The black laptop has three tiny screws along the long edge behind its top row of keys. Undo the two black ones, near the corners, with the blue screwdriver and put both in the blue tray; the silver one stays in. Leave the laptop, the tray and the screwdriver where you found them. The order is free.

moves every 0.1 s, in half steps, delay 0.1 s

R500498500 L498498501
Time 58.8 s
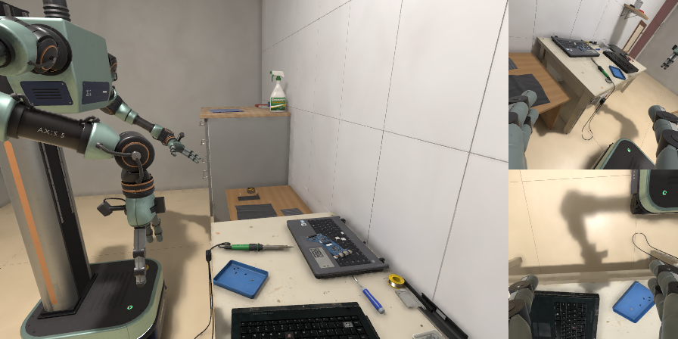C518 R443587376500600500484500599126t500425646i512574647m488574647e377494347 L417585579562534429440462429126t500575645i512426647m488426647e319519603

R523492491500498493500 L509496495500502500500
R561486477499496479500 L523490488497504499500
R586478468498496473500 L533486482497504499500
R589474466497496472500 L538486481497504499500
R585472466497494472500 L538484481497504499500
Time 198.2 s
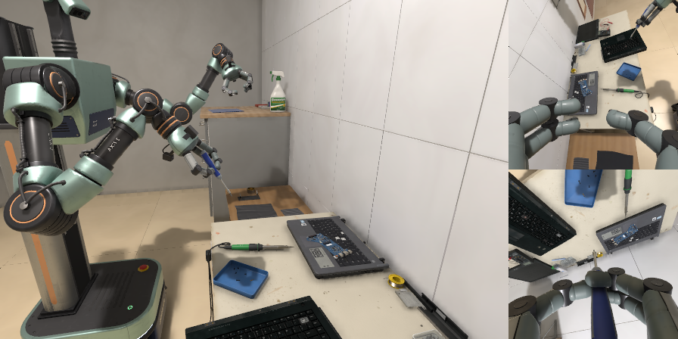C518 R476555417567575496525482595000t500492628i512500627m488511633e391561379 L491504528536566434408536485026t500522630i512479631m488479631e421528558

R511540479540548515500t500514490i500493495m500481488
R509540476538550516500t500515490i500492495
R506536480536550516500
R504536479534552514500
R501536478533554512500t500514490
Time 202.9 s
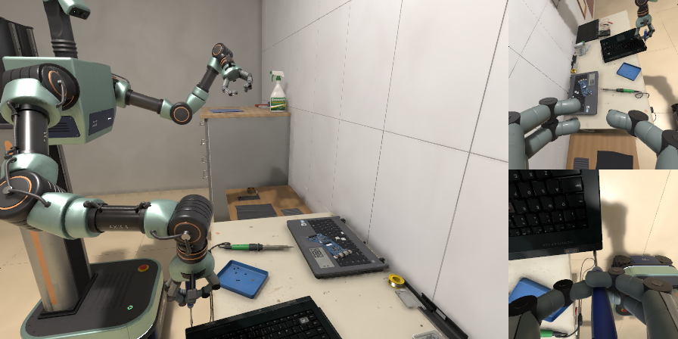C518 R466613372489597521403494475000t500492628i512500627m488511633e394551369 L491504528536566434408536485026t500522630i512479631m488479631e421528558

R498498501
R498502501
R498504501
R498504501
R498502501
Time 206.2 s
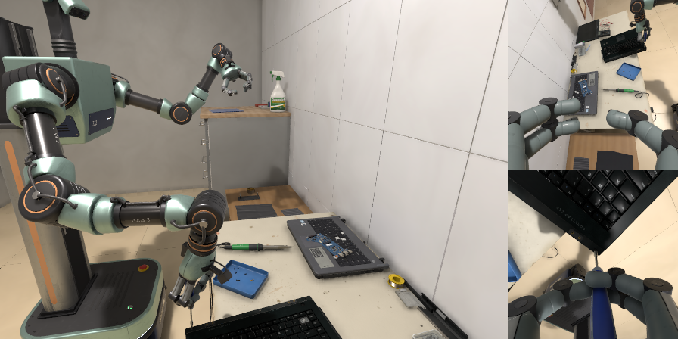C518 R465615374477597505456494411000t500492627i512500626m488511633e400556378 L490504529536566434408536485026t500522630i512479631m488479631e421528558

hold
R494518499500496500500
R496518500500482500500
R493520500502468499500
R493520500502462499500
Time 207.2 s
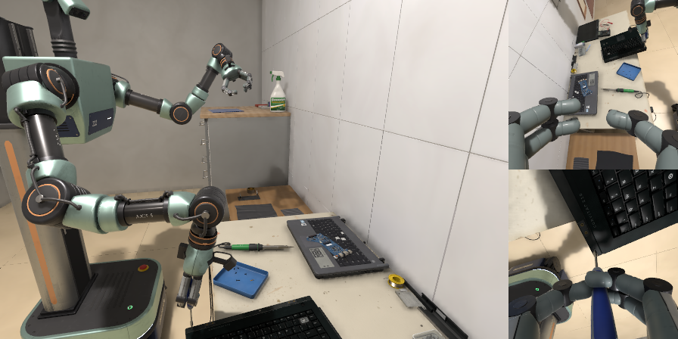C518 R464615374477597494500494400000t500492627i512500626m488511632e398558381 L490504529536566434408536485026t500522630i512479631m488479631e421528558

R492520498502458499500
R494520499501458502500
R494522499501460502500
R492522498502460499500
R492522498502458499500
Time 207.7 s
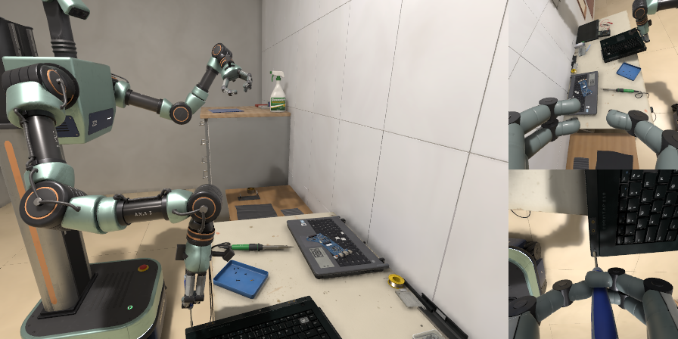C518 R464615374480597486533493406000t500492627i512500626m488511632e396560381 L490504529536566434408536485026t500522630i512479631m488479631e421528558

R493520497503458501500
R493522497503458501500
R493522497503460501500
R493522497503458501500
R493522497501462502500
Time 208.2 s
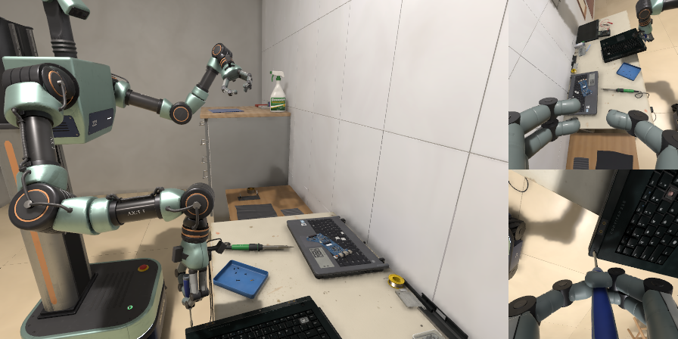C518 R463615373487597480568493427000t500492627i512500626m488511632e391561379 L490504529536566434408536485026t500522630i512479631m488479631e421528558

R494522499501476502500
hold
hold
hold
R494520499503498501500
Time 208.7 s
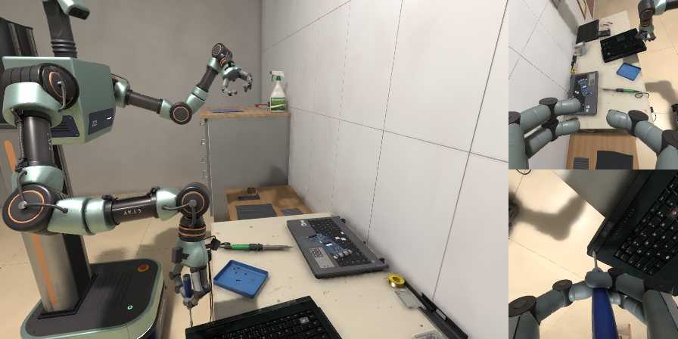C518 R463615373490597477578493437000t500492627i512500626m488511632e390561379 L490504529536566434408536485026t500522630i512479631m488479631e421528558

R494516499503484501500
R493512497503468501500
R493508497503462501500
R495508496503460501500
R496508498503460501500
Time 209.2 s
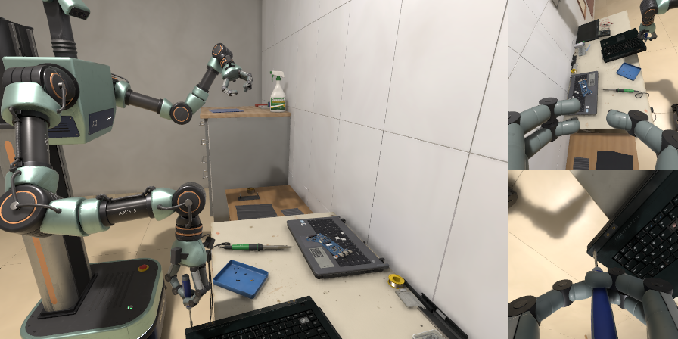C518 R462615373494597476588494453000t500492627i512500626m488511633e387560376 L491504529536566434408536485026t500522630i512479631m488479631e421528558

R496506498501460502500
R496506498500460500500
R494506499500460500500
R496504498503458501500
R498504497503460501500
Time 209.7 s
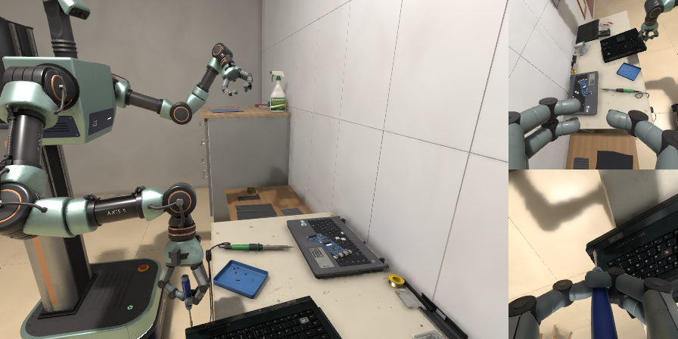C518 R462615372504597476599494492000t500492627i512500626m488511633e381557371 L491504528536566434408536485026t500522630i512479631m488479631e421528558

R499506498501460502500
R497506499500460500500
R496506498502460499500
R498504497503458501500
R496504498501460502500
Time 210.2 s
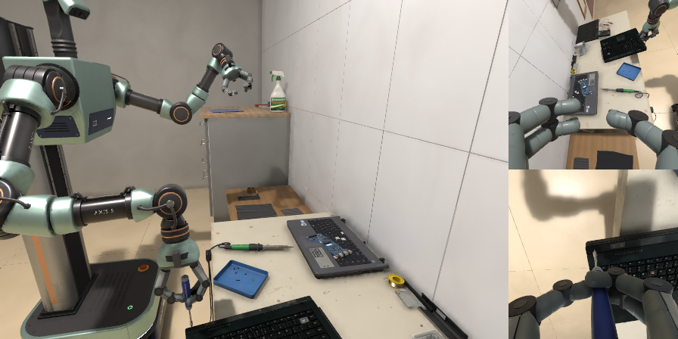C518 R462615371512597479596494528000t500492627i512500626m488511633e377552365 L491504528536566434408536485026t500522630i512479631m488479631e421528558

R497506499501460502500
R499506498501460502500
R496504498502460499500
R496504498502460499500
R499504498501460502500
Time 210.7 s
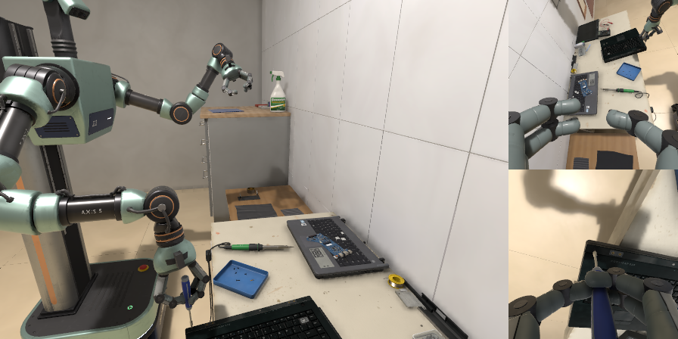C518 R462615371518597484581494558000t500492627i512500626m488511633e375547361 L491504528536566434408536485026t500522630i512479631m488479631e421528558

R499504498501460502500
R499506498501460502500
R499504498501460502500
R497504499501458502500
R497504499500460500500
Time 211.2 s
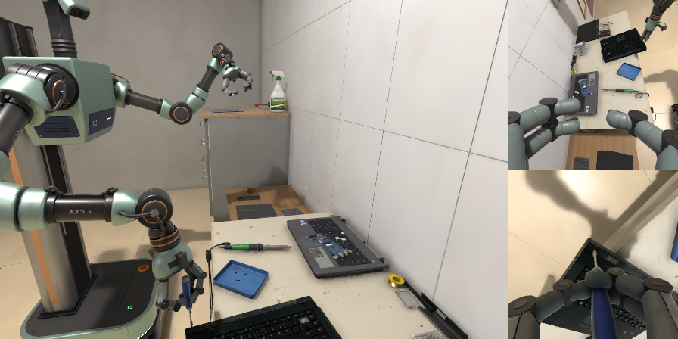C518 R463615370523597492551495586000t500492627i512500626m488511633e374540356 L491504528536566434408536485026t500522630i512479631m488479631e421528558

R497504499500460500500
R499504498501460502500
R499504498501460502500
R499504498501460502500
R497504499501460502500
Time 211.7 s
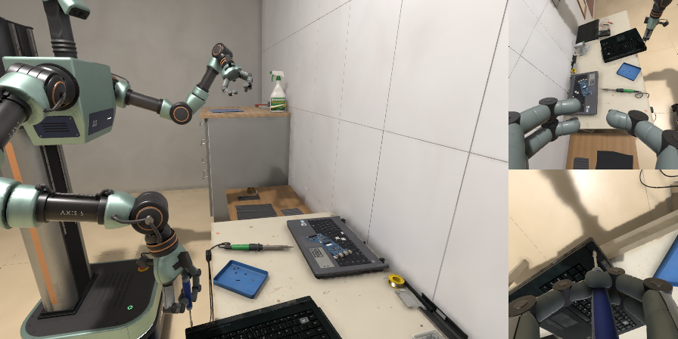C518 R464615370524597501517495598000t500492627i512500626m488511633e375536354 L491504528536566434408536485026t500522630i512479631m488479631e421528558

R500504500501460502500
R498504501500460500500
R498504501500460500500
R497504499501460502500
R497504499501460502500
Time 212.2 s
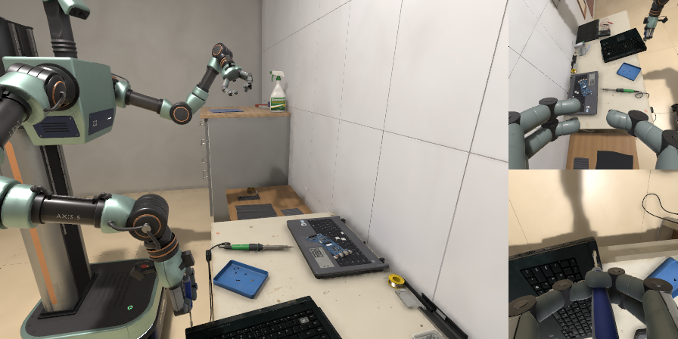C518 R464615370522597509480495598000t500492627i512500626m488511633e376536354 L491504528536566434408536485026t500522630i512479631m488479631e421528558

R498504501500460500500
R498504501500460500500
R498504501501460502500
R500504500499460503500
R499504503498460501500
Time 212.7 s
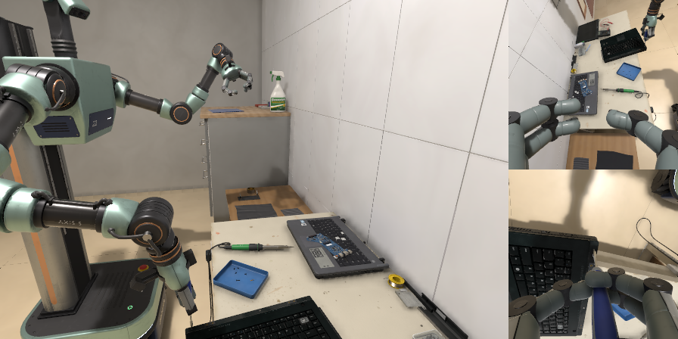C518 R465615370517597517449494586000t500492627i512500626m488511633e378538355 L491504528536566434408536485026t500522630i512479631m488479631e421528558

R497504502500458500500
R497504502500460500500
R498504501501460502500
R498504501499460503500
R499506503498460501500
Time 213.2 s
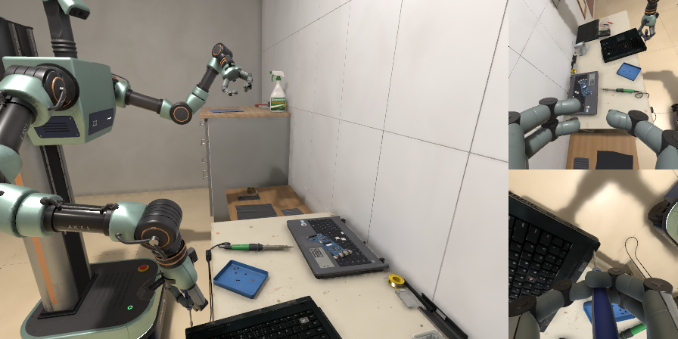C518 R465615371510597522421494561000t500492627i512500626m488511633e381543359 L491504528536566434408536485026t500522630i512479631m488479631e421528558

R498504501500460500500
R497504502500460500500
R498504504498462501500
R497504502498476501500
hold
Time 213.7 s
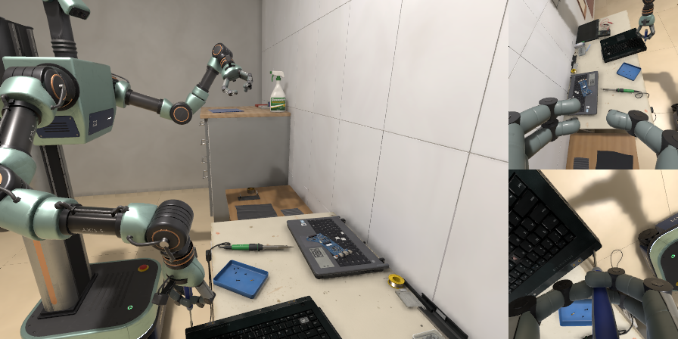C518 R466615371502597524405495530000t500492627i512500626m488511633e386547363 L491504528536566434408536485026t500522630i512479631m488479631e421528558

hold
R498498501
R497496499
R497492499
R497488499501502502500
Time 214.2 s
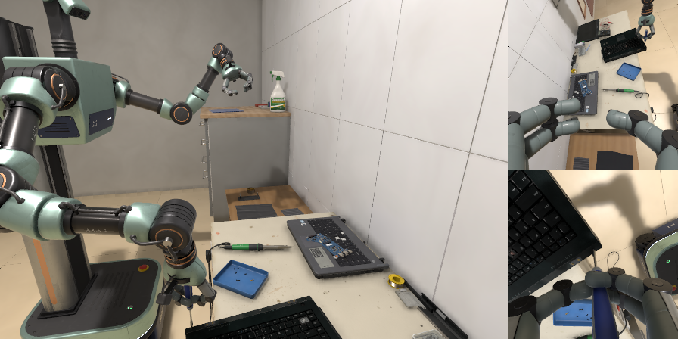C518 R466614371501597524404494526000t500492628i512500627m488511633e386547363 L491504528536566434408536485026t500522630i512479631m488479631e421528558

R502488499500522507500
R506494499498546513500
R511498495500574519500
R514500492499596524500
R512500488498606527500
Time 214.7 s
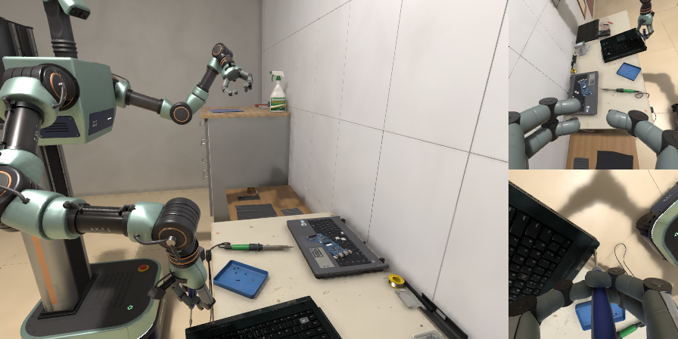C518 R468613370499597524424484563000t500492628i512500627m488511633e388547364 L491504528536566434408536485026t500522630i512479631m488479631e421528558

R509500488498606527500
R504500483498610527500
R501502483498610527500
R497502483496608528500
R493502485496610528500
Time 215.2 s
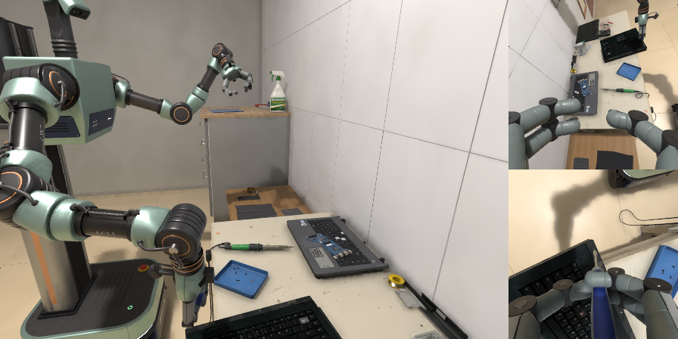C518 R469615365498597524527478594000t500492628i512500627m488511633e393548366 L491504528536566434408536485026t500522630i512479631m488479631e421528558

R490500487495610526500
R488500488495608526500
R486498492495606526500
R482498494495608526500
R482496497495608526500
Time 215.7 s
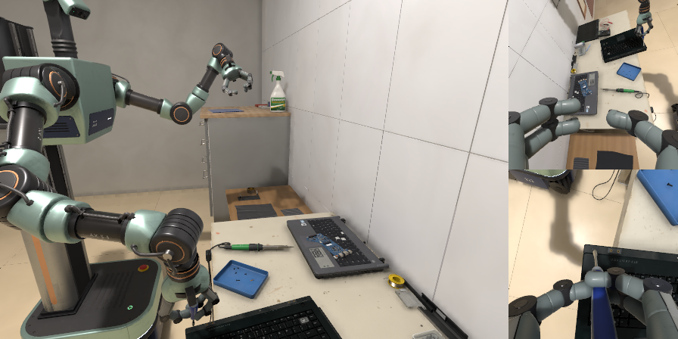C518 R466615362496597523597498526000t500492628i512500627m488511633e391547365 L491504528536566434408536485026t500522630i512479631m488479631e421528558

R481496500495608526500
R482496504495608526500
R484494508494604525500
R486494511494602525500
R488492515492602526500
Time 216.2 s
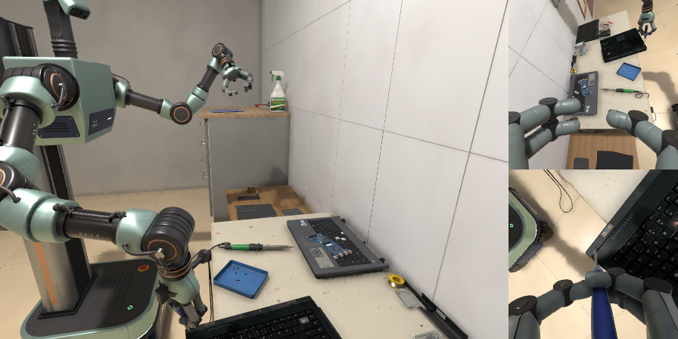C518 R462615363495597522579517441000t500492628i512500627m488511633e388545362 L491504528536566434408536485026t500522630i512479631m488479631e421528558

R489492516492604526500
R493492516492604526500
R496494517492606526500
R500494519492608526500
R504492518491608527500
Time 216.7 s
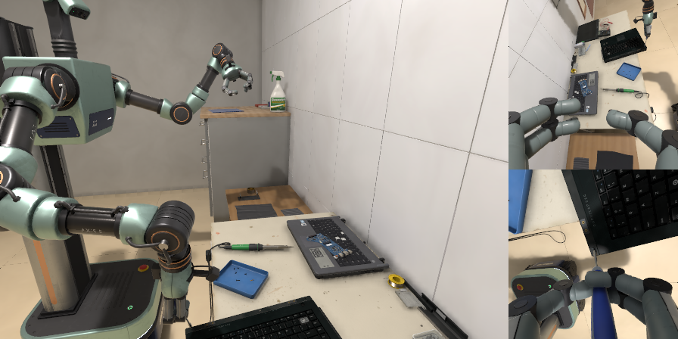C518 R461614368493597522481520404000t500492628i512500627m488511633e387546362 L491504528536566434408536485026t500522630i512479631m488479631e421528558

R509492518491608527500
R512496519488610526500
R514496515488606526500
R512496509490594522500
R510496505492572517500
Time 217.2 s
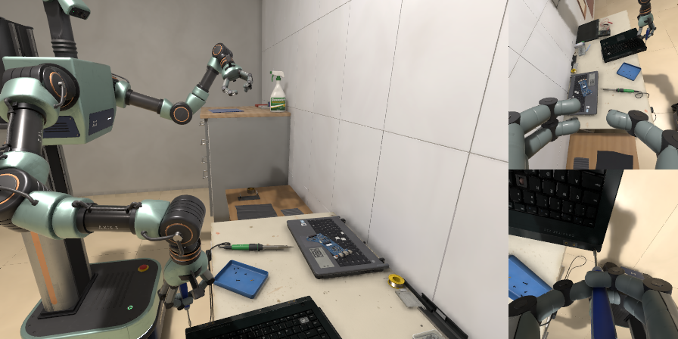C518 R465613371490597521408499461000t500492628i512500627m488511633e391549367 L491504528536566434408536485026t500522630i512479631m488479631e421528558

R505498504495542510500
hold
hold
R502498503
R504500507
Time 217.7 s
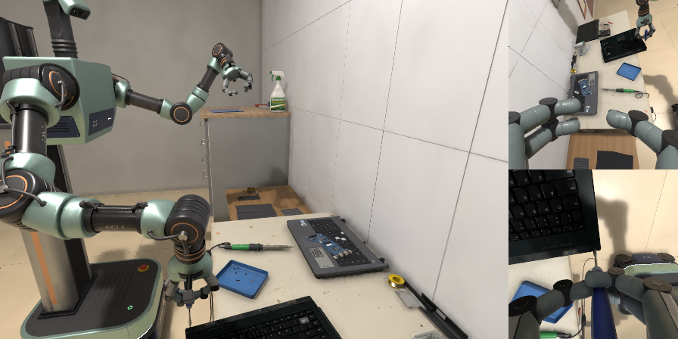C518 R465613372489597521402494479000t500492628i512500627m488511633e392550368 L491504528536566434408536485026t500522630i512479631m488479631e421528558

R504502507
R499504503
R497506499
R496506500
R498506501500502500500
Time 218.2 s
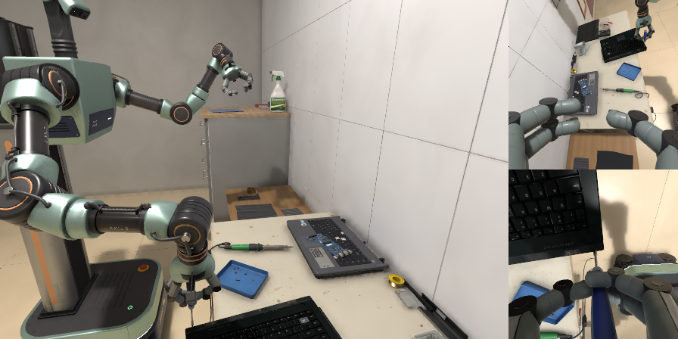C518 R466614373490597521402494479000t500492628i512500627m488511633e394551370 L491504528536566434408536485026t500522630i512479631m488479631e421528558

hold
hold
hold
R496506500
R494506501500496500500
R494506501500484500500
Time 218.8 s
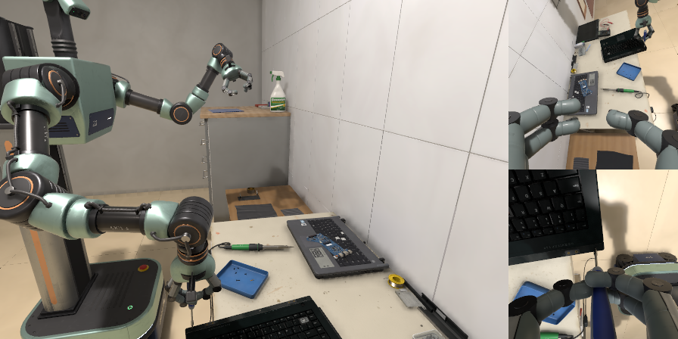C518 R467614373490597521402494479000t500492628i512500627m488511633e394551370 L491504528536566434408536485026t500522630i512479631m488479631e421528558

R494506501500468500500
R495506503500450500500
R494506506500434500500
R491506505500426500500
R491506505500424500500
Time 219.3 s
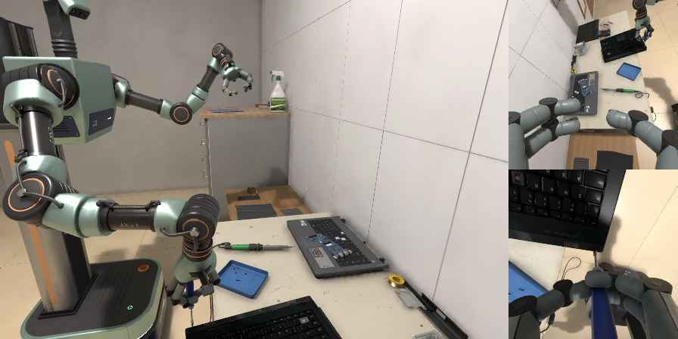C518 R466614373481597514423494436000t500492628i512500626m488511633e397554374 L491504528536566434408536485026t500522630i512479631m488479631e421528558

R492506502500424500500
R492506502500422500500
R492506502500424500500
R492506502498426501500
R491506501498424501500
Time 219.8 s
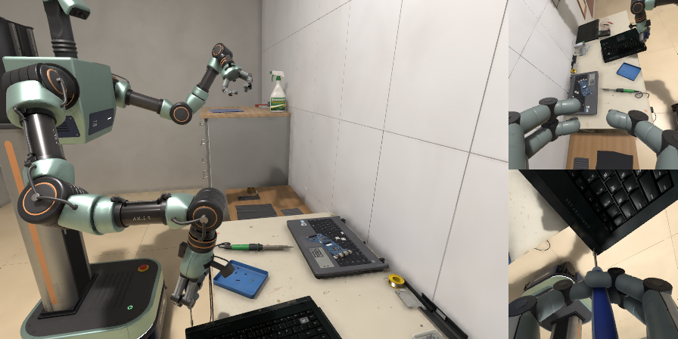C518 R464614374477597498482494402000t500492628i512500626m488511633e398557379 L491504528536566434408536485026t500522630i512479631m488479631e421528558

R490506499500424500500
R490506499500424500500
R492506498500426500500
R492506498500424500500
R491506496500424500500
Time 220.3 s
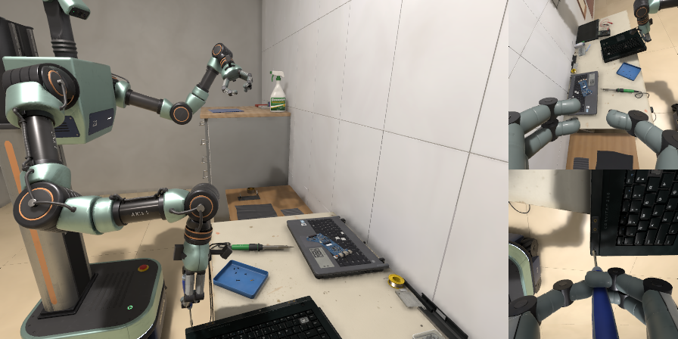C518 R463614373482597485543494410000t500492628i512500626m488511633e395559380 L491504529536566434408536485026t500522630i512479631m488479631e421528558

R492506495500424500500
R494506494501424502500
R496506493501424502500
R496506493500424500500
R496506493500424500500
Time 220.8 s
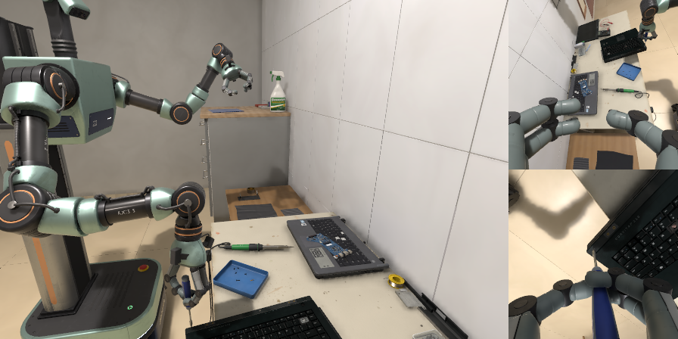C518 R462614372497597477593494465000t500492628i512500626m488511633e385559374 L491504529536566434408536485026t500522630i512479631m488479631e421528558

R497506495500424500500
R497506495500424500500
R497506495500424500500
R500506496500424500500
R500506496500426500500
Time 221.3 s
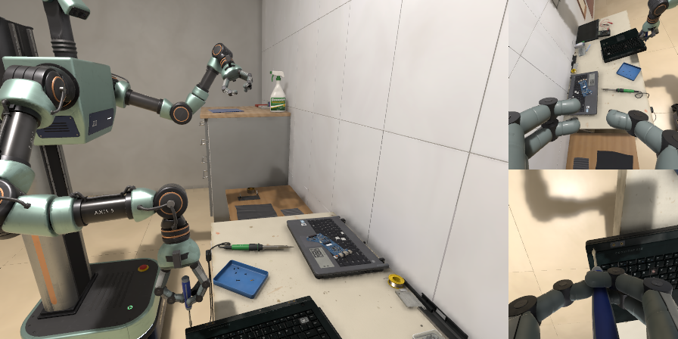C518 R462614371512597479596494527000t500492627i512500626m488511633e379554367 L491504528536566434408536485026t500522630i512479631m488479631e421528558

R501506494503424501500
R501506494503424501500
R501506497500426500500
R501506497500424500500
R501506497500424500500
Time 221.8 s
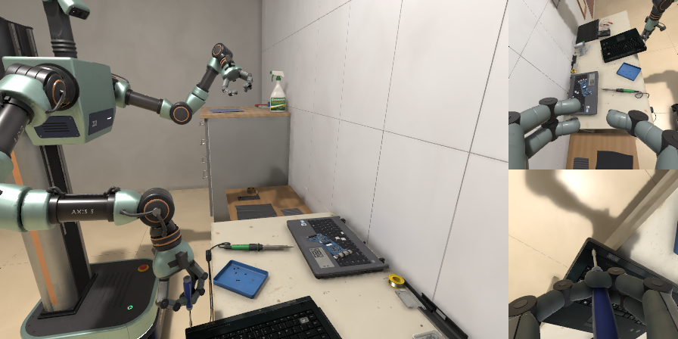C518 R464614370522597491558495581000t500492627i512500626m488511633e375543358 L491504528536566434408536485026t500522630i512479631m488479631e421528558

R502506496500424500500
R503506498503424501500
R503506498503424501500
R503506501500424500500
R502506503500424500500
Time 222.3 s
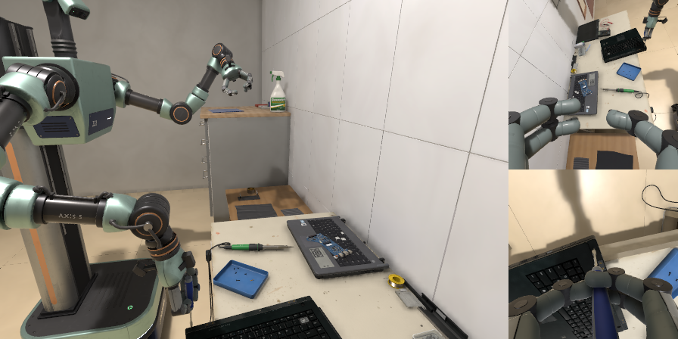C518 R465614370522597507492494600000t500492627i512500626m488511633e376537354 L491504528536566434408536485026t500522630i512479631m488479631e421528558

R500506504500424500500
R502506503500426500500
R500506504500424500500
R500506504501424502500
R500506504501426502500
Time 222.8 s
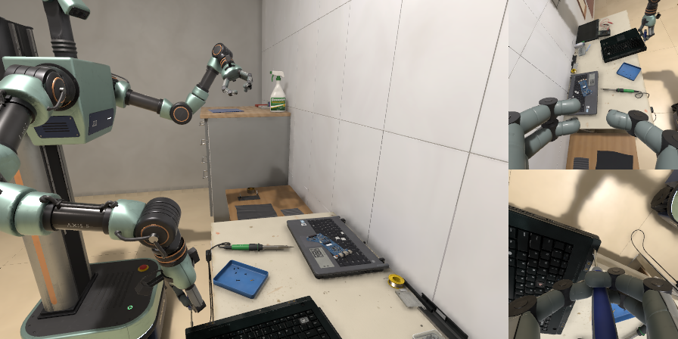C518 R466614371511597521425495566000t500492628i512500626m488511633e382543359 L491504528536566434408536485026t500522630i512479631m488479631e421528558

R499506506500428500500
R497506507500440500500
R496506505500456500500
R497506502500476500500
hold
